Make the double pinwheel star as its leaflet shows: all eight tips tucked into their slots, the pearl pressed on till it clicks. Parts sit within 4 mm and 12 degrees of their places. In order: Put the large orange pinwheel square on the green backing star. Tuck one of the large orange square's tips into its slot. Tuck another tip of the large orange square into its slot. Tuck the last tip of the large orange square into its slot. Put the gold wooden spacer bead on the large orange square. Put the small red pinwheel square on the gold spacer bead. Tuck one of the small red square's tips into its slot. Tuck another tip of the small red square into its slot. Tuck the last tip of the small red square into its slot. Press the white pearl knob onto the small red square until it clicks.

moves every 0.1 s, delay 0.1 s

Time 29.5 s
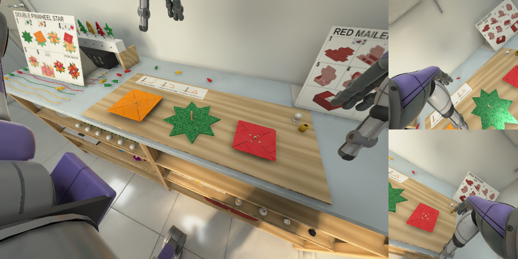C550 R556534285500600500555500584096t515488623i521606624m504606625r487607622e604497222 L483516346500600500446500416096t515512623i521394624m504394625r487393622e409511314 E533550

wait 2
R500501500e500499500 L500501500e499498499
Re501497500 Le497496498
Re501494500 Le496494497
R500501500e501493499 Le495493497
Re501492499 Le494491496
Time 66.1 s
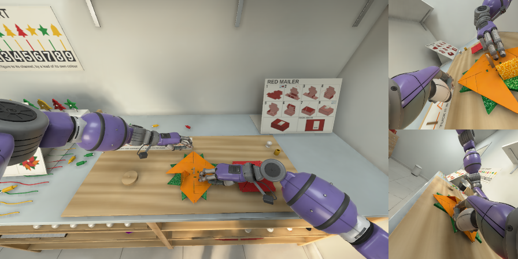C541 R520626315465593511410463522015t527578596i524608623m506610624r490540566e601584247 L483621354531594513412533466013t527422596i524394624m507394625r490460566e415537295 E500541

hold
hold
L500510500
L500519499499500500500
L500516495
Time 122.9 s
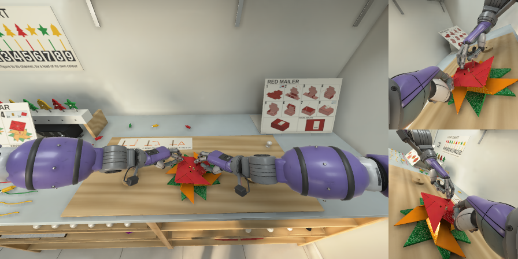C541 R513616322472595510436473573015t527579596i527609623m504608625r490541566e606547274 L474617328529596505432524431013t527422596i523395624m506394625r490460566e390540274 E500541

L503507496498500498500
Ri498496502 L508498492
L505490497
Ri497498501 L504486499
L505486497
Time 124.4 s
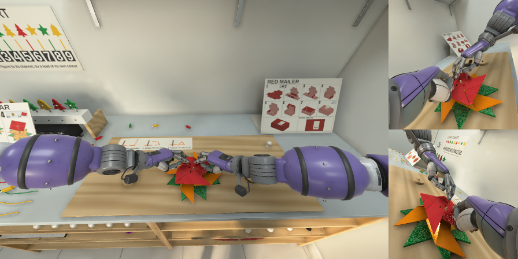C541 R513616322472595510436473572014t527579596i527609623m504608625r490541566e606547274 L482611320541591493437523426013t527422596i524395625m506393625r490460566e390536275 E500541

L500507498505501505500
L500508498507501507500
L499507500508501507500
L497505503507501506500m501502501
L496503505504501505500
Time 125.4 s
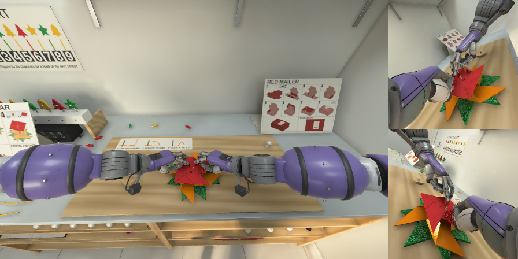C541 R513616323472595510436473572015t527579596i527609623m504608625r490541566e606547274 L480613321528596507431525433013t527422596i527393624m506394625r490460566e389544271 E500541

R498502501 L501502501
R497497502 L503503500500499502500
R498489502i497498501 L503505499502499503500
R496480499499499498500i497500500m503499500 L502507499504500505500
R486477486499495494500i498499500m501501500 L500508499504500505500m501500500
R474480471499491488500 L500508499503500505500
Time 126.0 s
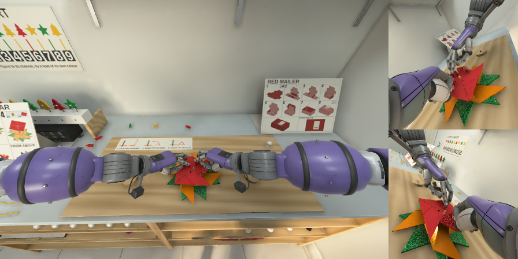C541 R512611323473596509436475573012t527579596i524607624m507605625r490541566e606543275 L482614321525596511430526434013t527422596i526394624m505394625r490460566e389547271 E500541

R467488462498489484500e469477532
R463496457498488482500e457481538 L500506500m501502500
R463504457498494483500e446494538
R465510459499502486500e441509534 Lm502503501
R474513470500509491500e449518524 Lm502503501
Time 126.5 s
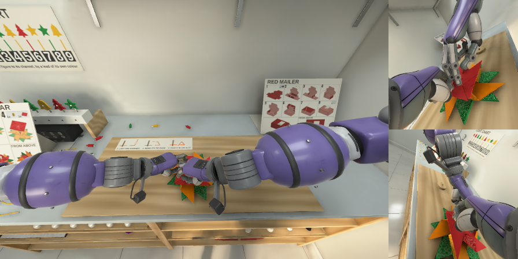C541 R497607303498600504421496562012t527579596i523605624m506606625r490541566e589535292 L482615321522596515429527435014t527422596i526393624m504392625r490460566e389549270 E500541

R485514483501513497500
R493509493502511500500
R496505497501506500500
Li498501500m501503501
R500501500500501500500
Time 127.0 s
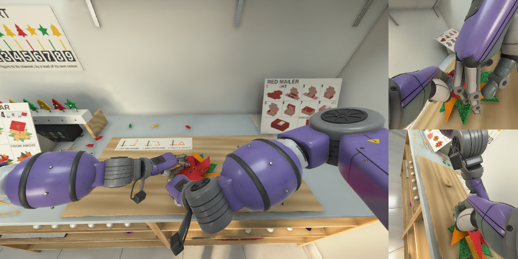C541 R489612294507600505432501574012t527579596i523605624m506606625r490541566e572544298 L482615320522596515429526435014t527422596i526393624m505392625r490460566e389548270 E500541

Li498500500
hold
R500500501
hold
Lm501504501
hold
R500501502
Li498500500m501504500
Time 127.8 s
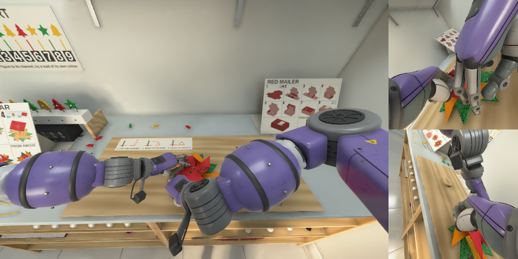C541 R489612294507600505433501574012t527579596i523605624m506606625r490541566e572544298 L482615320522596515429526435014t527422596i526393624m505393625r490460566e389548270 E500541

hold
R500500500
R501504500500500499500 Lm501504501
R503513500501501498500
R506514502501501498500
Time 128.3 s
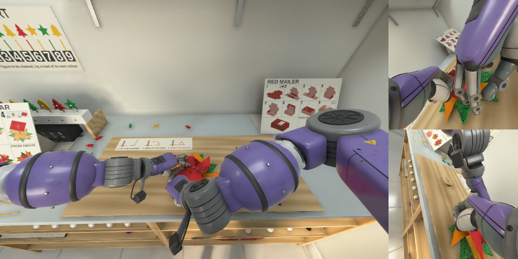C541 R489613294508600505433502574012t527579596i523605624m506606625r490541566e571544298 L482615320522596515429526435014t527422596i526393624m505392625r490460566e389548270 E500541

R509508506
R508499508
R504492506
R502490506502500502500e505492499
R503493507505500505500e511497496 Lm501505501
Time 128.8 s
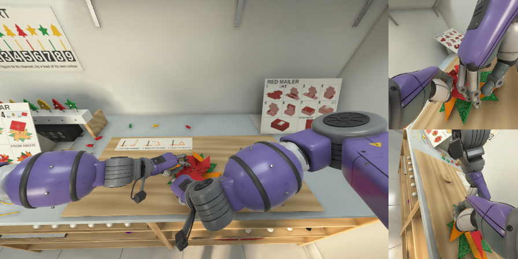C541 R492614296509599506433502574011t527579596i523605624m509605626r490541566e574545297 L482615321522596515429526435015t527422596i526392623m505392625r490460566e389548270 E500541

R506496508508500507500e517504492
R508499508510500508500e520510489 Li498502501m501506501
R509503507511499507500e519513488
R509507506512498505500e517515488
R509509505511498502500e511514491
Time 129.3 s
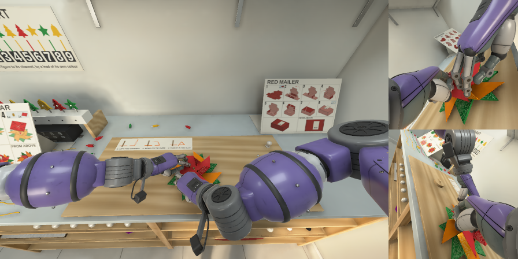C541 R495613300497597522432481571012t527579596i523605624m507606625r490541566e582547293 L482616321522596515429526435015t527422596i526392623m505392625r490460566e389549270 E500541

R507509504508499498500e501509497
R500511498507500494500
R492515489506500493500
R493515490505499494500
R503508502
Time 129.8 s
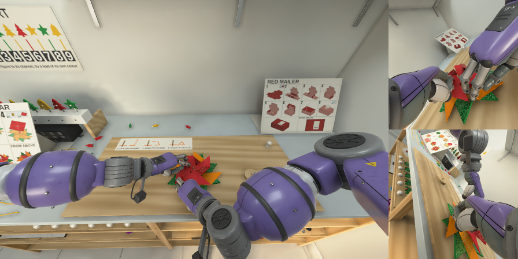C541 R495619299502593536430476567012t527579596i523605624m507607625r490541566e580555292 L482615320522596515429526435015t527422596i526392623m505392625r490460566e389548270 E500541

R509499509
R505490507
R501486504e501488503 Li498503501
R503486504e502486503
R506487506502500497500 Lm501506501
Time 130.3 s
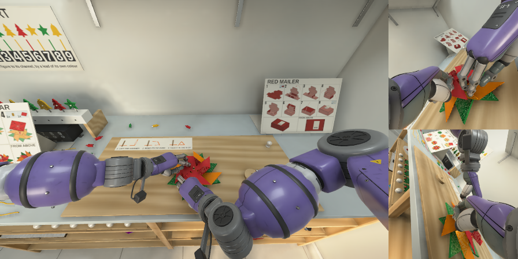C541 R497616301504593537429476566012t527579596i523605624m508606625r490541566e581553292 L482615321522596515429526435015t527422596i526392623m505392625r490460566e389548270 E500541

R508490507505500494500
R508492507507500492500
R508493507507499493500
R509493508505499495500
R509495508
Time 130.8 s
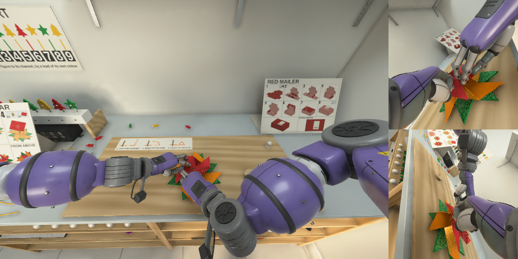C541 R502611305513588546425478563012t527579596i523605624m507606625r490541566e581548294 L482615321522596515429526435014t527422596i526392623m504392625r490460566e389548270 E500541

R508498507 Li499503501
R506499506
R504502504499501500500
R501505501499501501500
R500507500497501503500 Li498503501
